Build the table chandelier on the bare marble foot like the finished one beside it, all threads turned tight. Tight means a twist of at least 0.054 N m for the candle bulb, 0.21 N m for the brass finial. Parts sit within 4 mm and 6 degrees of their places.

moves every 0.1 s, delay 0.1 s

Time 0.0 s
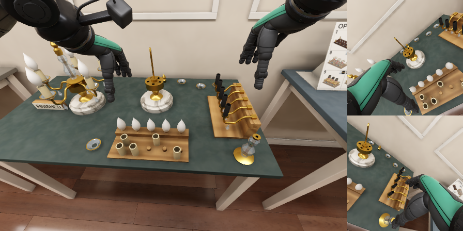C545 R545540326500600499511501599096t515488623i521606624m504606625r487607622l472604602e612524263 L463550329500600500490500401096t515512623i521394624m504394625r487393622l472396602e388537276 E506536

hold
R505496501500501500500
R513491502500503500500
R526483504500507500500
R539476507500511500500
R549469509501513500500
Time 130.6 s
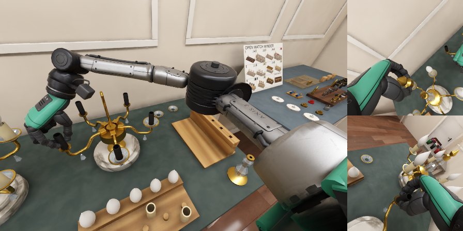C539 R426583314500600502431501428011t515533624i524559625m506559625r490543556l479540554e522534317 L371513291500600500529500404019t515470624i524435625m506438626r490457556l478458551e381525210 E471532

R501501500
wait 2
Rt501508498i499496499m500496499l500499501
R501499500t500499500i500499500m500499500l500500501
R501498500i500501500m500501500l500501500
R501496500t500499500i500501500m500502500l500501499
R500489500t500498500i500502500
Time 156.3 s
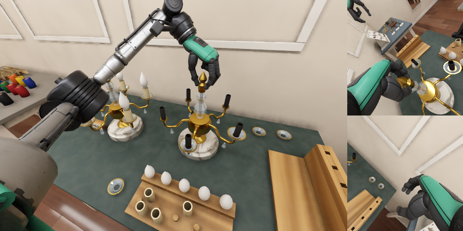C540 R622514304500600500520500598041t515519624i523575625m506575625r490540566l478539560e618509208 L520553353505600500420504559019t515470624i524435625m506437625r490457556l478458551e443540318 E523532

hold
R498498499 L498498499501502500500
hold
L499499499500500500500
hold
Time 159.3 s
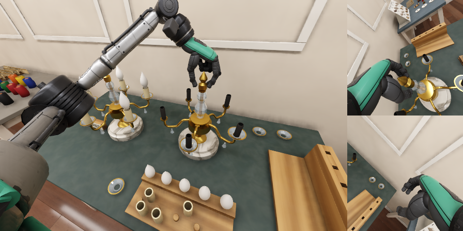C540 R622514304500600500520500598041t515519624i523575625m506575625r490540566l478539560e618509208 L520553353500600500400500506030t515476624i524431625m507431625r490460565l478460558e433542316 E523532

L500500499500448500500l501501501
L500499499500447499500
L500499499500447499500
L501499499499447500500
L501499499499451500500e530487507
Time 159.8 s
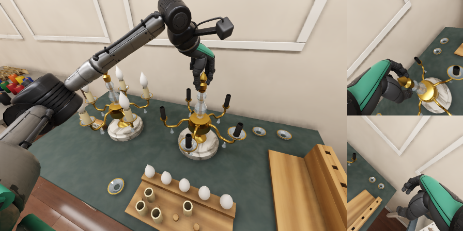C540 R622514304500600500520500598041t515519624i523575625m506575625r490540566l478539560e618509208 L519553352501600500443501418030t515476624i524431625m507431625r490460566l479461559e429539316 E523532

L500499500500468500500
L499499500500487501500
L499499500500497501500
hold
hold
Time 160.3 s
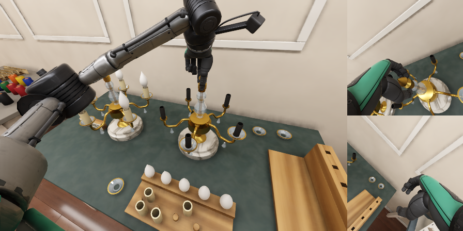C540 R622513304500600500520500598041t515519624i523575625m506575625r490540566l478539560e618509208 L519553352501600500487501401030t515476624i524431625m507431625r490460566l479461559e437535317 E523532

L501501499499502500500t500497500i500503500m500502500
L500501499499507500500t500495500i500505500m500504500
L499501499500523500500t500495500i500505500m500504500
L499501500500541500500t500495500i500502500m500504500
L500500500500551500500t500499499m499500500
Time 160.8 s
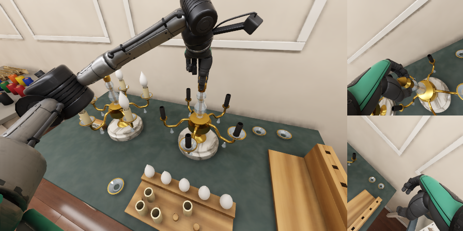C540 R622513304500600500520500598041t515519624i523575625m506575625r490540566l478539560e618509208 L519553352501600500473500404023t515472624i524434626m506434625r490460566l479461559e434536317 E523532

L500500500500553500500t500495498i499504499m500502499r500500499l500500499
L500500500500553499500t500489497i499507498m500505498r500500497l500500497e491507497
L500500501500553499500t500487497i499508498m500506498
L500499501500554499500r500500497l501499497
L501499501500554499500t500487496m500506498r500500497
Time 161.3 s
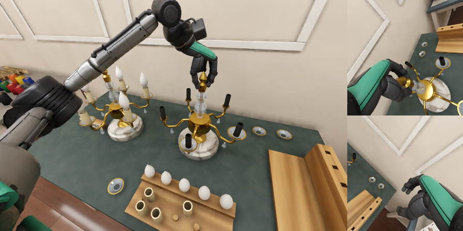C540 R622513304500600500520500598041t515519624i523575625m506575625r490540566l478539560e618509208 L519553352500600500407500462020t516470624i524435625m506435625r490460563l479461557e428541315 E523532

L502499501499553499500r500500497l501499498
L502499501500553499500r500500497l500500498
L502499500500553500500
L502499500500550500500t499487497r500499497l500500498
L502499500500533500500
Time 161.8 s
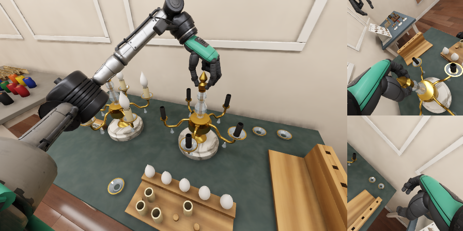C540 R622513304501600500520500598041t515519624i523575625m506575625r490540566l478539560e618509208 L520553353501600500415500552020t516470624i524435626m506435625r490460559l479460554e446539318 E523532

hold
Lt497487496r500499499l500499499
hold
Lt498490497i499505498m500504498
L502499500500499501500t500497499i500502499m500502499
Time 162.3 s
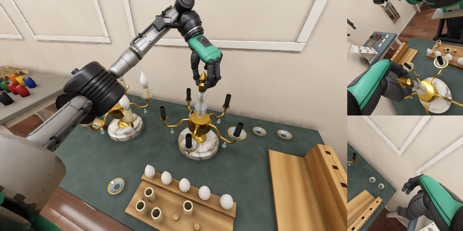C540 R622513304501600500520500598041t515519624i523575625m506575625r490540566l478539560e618509208 L520553353501600500433501574020t516470624i524435626m506435625r490459557l478459552e455536318 E523532

L502498500500494501500t501500500i500499500m500499500r500501500l500501501e494498500
L501498500501477501500t500501500i500499500m500499500
L500499500501459501500t500501500i500498500m500498500
L498500499500449500500t500501500i500498500m500497500
L498499498500447499500t500502500i500497500e452510494
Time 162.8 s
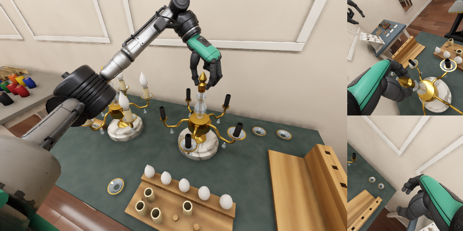C540 R622514304500600500520500598041t515519624i523575625m506575625r490540566l478539560e618509208 L520553353500600501419499559024t516473625i524434625m506434625r490459557l478460552e446538318 E523532

L499499498500447499500t500502500
L500499498500447500500
L500501499500447500500r500500503l501501502
L500500499500447500500t499501500m500499500r500501504l501501504
L500499499500447499500r500500507l500500503
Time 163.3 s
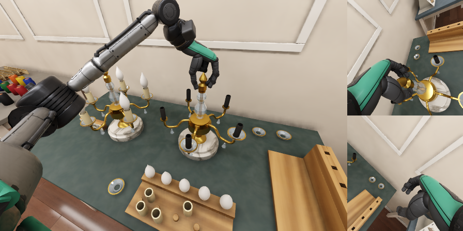C540 R622514304500600500520500598041t515519624i523575625m506575625r490540566l478539560e618509208 L520554353499600500408499462029t516475625i524431625m506432625r490460558l478460553e428541315 E523532

L500499499500446500500l500500502
L500499499500446500500l500500502e522487506
L500499499500450500500r500500502
L500499500500468500500l500500502
L500500500500487501500
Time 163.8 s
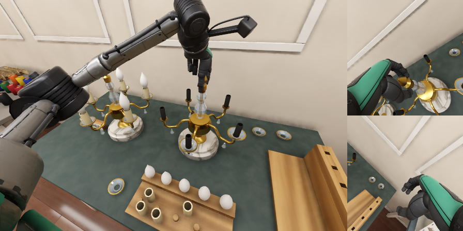C540 R622514304500600500520500598041t515519624i523575625m506575625r490540566l478539560e618509208 L520553352501600500475500403030t515476625i524431625m506431625r491460565l478461557e434536317 E523532

Ll500500502
hold
hold
hold
Lt500494500i499505500m500504500
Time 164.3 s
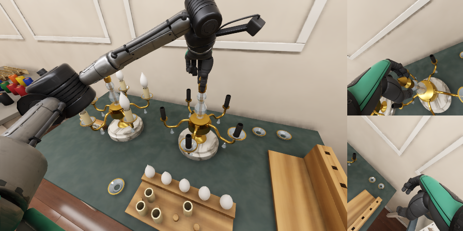C540 R622514304500600500520500598041t515519624i523575625m506575625r490540566l478539560e618509208 L520553352500600500486500401030t515476625i524431625m506431625r491460566l478461560e437535317 E523532

L499500500499505500500
L499500500499522500500t500495500i500505500m500504500
L499501500500541500500t499500500i500501500m500504501
L499500500500551499500t500497499i500502499m499500500
L500500500500553499500t500492498i499505499m500502499r499500499l501500499e480507495
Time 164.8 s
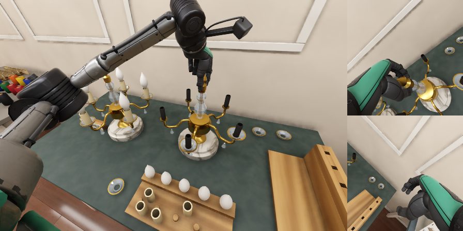C540 R622514304500600500520500598041t515519624i523575625m506575625r490540566l478539560e618509208 L519554352500600500458500409023t515472625i524434626m506435625r491460566l478461560e432537316 E523532

L501500500500553499500t501487496i499508498m500504497r500500497l501500497
L501499500500554499500t501486496i499509498m500505498r500500497
L501499500499554499500m500505498r500500497l501500497
L501499500500553499500r500500497
L501499500500553499500r500500497l500500498
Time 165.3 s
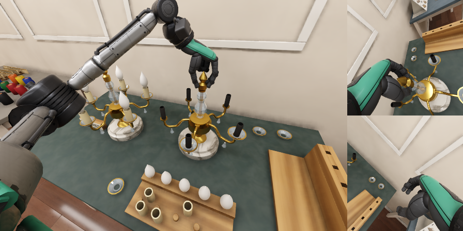C540 R622513304501600500520500598041t515519624i523575625m506575625r490540566l478539560e618509208 L520553352500600499401500489019t515470624i524434626m506436624r490460562l479461556e429540315 E523532

L501499500500553499500r500500497l500500498
L502499499501553500500
L501499499501550500500r500499497l500499498
L501499499500533500500
hold
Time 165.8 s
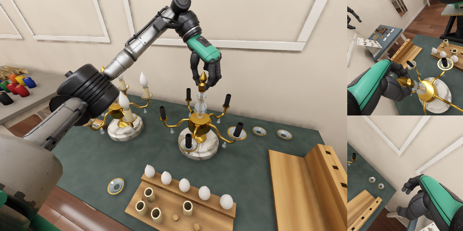C540 R622513304501600500520500598041t515519624i523575625m506575625r490540566l478539560e618509208 L520553353501600499429501571019t515470624i524435626m506437624r491460558l479460553e451537318 E523532

L500499499501502500500t502486496m500503499r499499499l500499498
hold
hold
L500498499501498501500t501489497i499506498m500502499r500499499
L500498499502494501500t500496499i500502499m500501499r501500500e490499500
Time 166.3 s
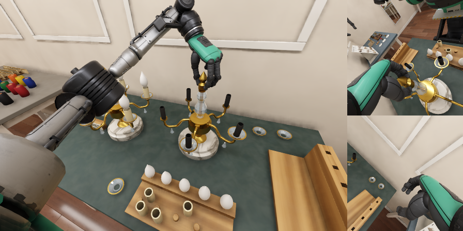C540 R622513304500600500520500598041t515519624i523575625m506575625r490540566l478539560e618509208 L520553353501600499433501574019t515470624i524435626m506437624r490459557l478459551e455535318 E523532

L499498500502477501500t500501500i500499500m500499500r500501500l500500501
L499498500501459501500t500501500i500498500m500498500
L498499499500449500500t500501500i500498500m500498500
L498499499500446499500t501502500i500497500m500497500e451509494
L498500499501446499500t501502500i500497500m500497500
